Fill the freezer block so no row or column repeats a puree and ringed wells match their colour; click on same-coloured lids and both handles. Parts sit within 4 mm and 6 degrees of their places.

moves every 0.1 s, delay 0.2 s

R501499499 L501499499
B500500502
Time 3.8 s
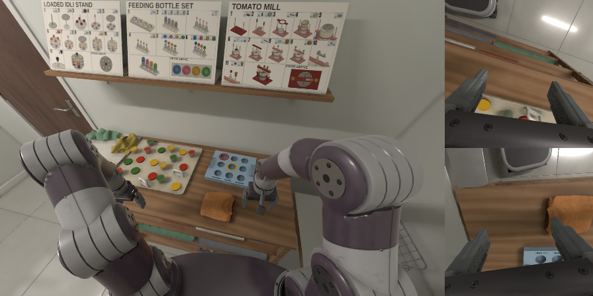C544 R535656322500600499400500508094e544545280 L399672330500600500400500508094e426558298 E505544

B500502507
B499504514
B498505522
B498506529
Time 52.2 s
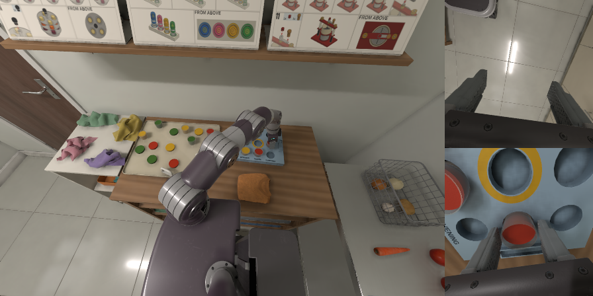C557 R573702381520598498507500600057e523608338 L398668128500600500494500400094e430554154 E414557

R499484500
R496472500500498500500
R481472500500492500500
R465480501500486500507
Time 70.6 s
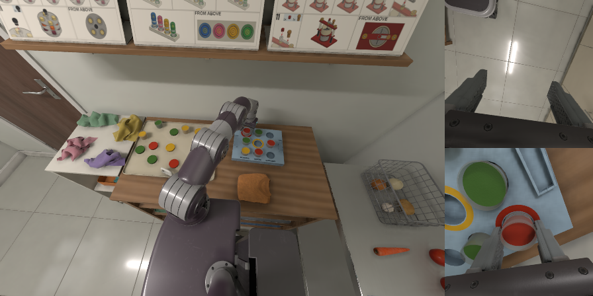C557 R539702405505600509411500545049e509608349 L398668128500600500494500400094e430554154 E414557

R499499499500500500510
R499499499500500500508
hold
R500499500
R499491500
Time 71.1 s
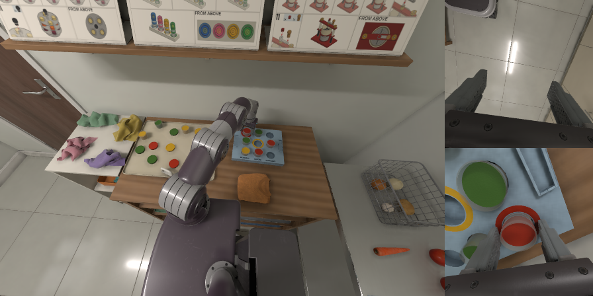C557 R539702405505600509411500545056e509608349 L398668128500600500494500400094e430554154 E414557

R498476499
R486469500500497500500
R466474501500493500500
R449484502500491500507
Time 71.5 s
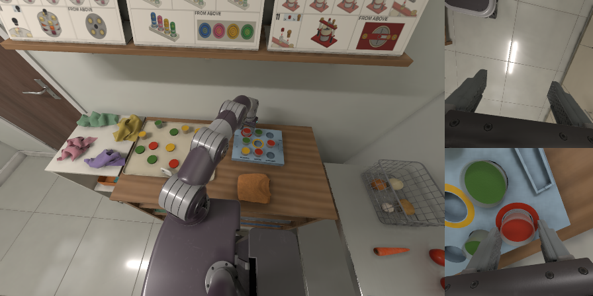C557 R538696405505599509411500545057e507600348 L398668128500600500494500400094e430554154 E414557

R442492503500490500500
R441497503499489500500
R441499503499488501500
R441499502500489501500
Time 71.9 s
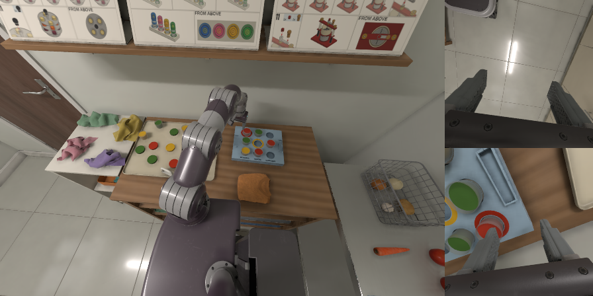C557 R517691407504599510405501532064e495590350 L399668128500600500494500400094e430554154 E414557

R441499503500489501500
R440499502500489501500
R441499503500489500500
R441499503500489500500
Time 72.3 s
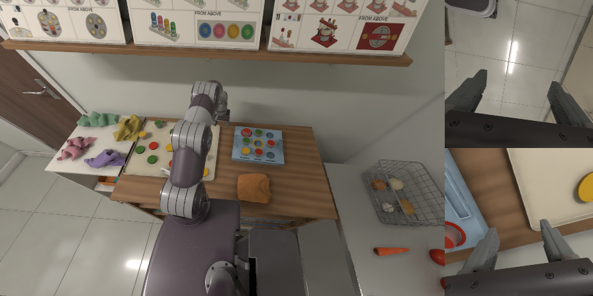C557 R496691408502599510402501519064e485588351 L399668128500600500494500400094e430554154 E414557

R441500502500488501500
R441499502500488501500
R441499503500489501500
R445499503500490501500
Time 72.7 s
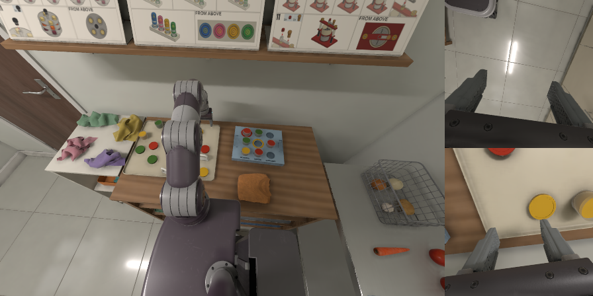C557 R468691410501599510400501500064e468588352 L399668128500600500494500400094e430554154 E414557

R451500502500490501500
R461501502500492501500
R474503501500495501500
R486503500
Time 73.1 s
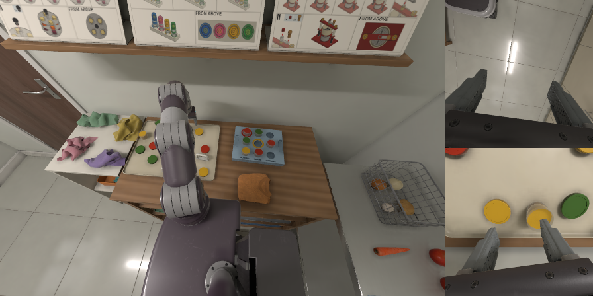C557 R448691411499600510401501487064e459591352 L399668128501600500494500400094e430554154 E414557

R495501500501499501500
R500499499
hold
R501498499500500500500
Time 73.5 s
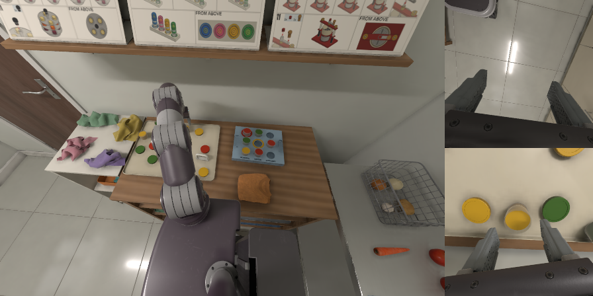C557 R440692412498599510402500482064e454594352 L399668128501600500494500400094e430554154 E414557

hold
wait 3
R502499499
hold
hold
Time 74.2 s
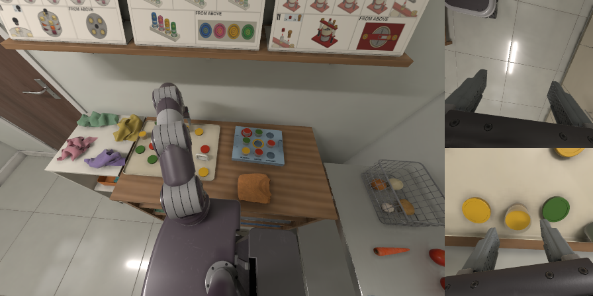C557 R440692411498599510402500482064e455593352 L399668128501600500494500400094e430554154 E414557

hold
R501511501
R500523503
R500528503
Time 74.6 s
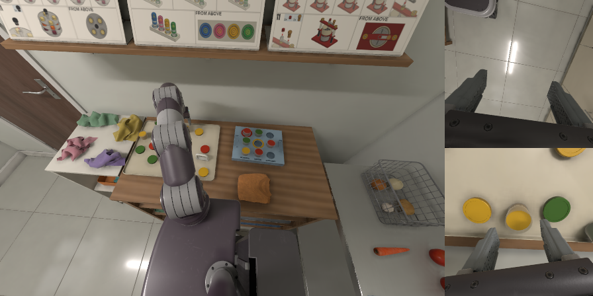C557 R441694412498599510402500482064e455595352 L399668128501600500494500400094e430554154 E414557

R500525503
R501516501
R501506500501500500478
hold
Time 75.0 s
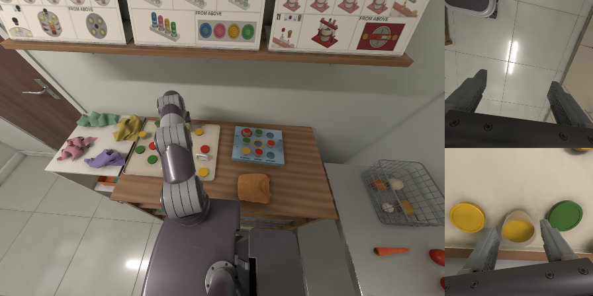C557 R440704413498600509402500482064e454603354 L399668128501600500494500400094e430554154 E414557

hold
hold
R500499499
R500499499500500500504
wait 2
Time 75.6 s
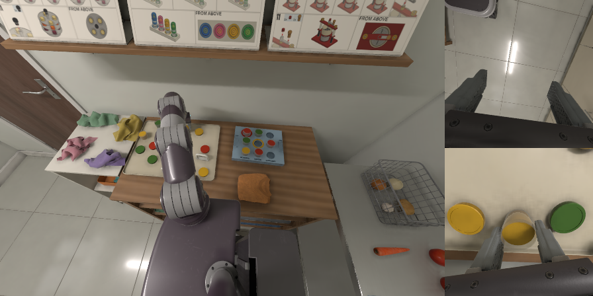C557 R440704413498599510402500482049e454605354 L399668128501600500494500400094e430554154 E414557

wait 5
R501484499
R503468498
R514457496500503500500
R528458492499506500500
R542468489499509500500
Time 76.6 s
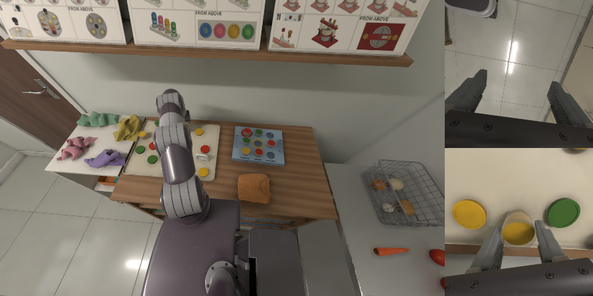C557 R441697413498599511402500482049e456595352 L399668128501600500494500400094e430554154 E414557

R552482486499512500500
R557491485500513500500
R558495485500513500500
R558498485499513499500
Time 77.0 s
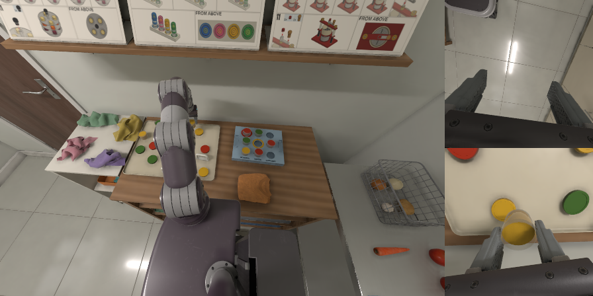C557 R456686409499599510400500494049e463585350 L399668128501600500494500400094e430554154 E414557

R558499485499514499500
R558499484500514499500
R558498485500513500500
R558499484500513500500
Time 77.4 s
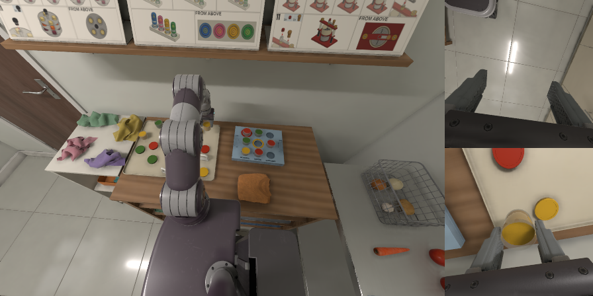C557 R483685402501599510401500516049e480579347 L399668128500600500494500400094e430554154 E414557

R558499484500513499500
R557498485500513499500
R558498485500514499500
R557499485500514499500
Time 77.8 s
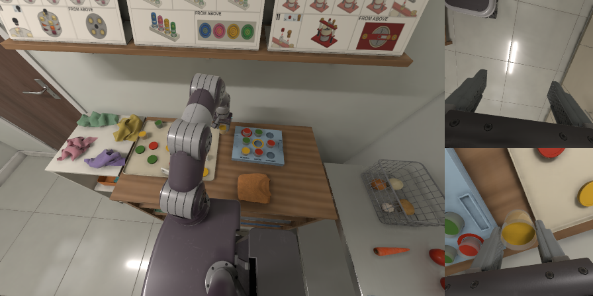C557 R504685397503599510405499532049e490578345 L399668128500600500494500400094e430554154 E414557

R557499484500513499500
R558498484500513500500
R557499485500513500500
R551499486500512499500
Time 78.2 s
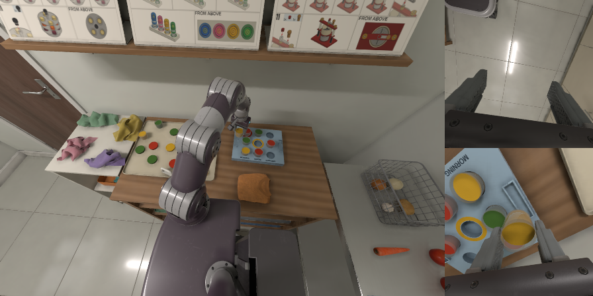C557 R531685390505599509414499551049e506580340 L399668128500600500494500400094e430554154 E414557

R544500487500510499500
R532502491500507499500
R519505495500505499500
R508503498
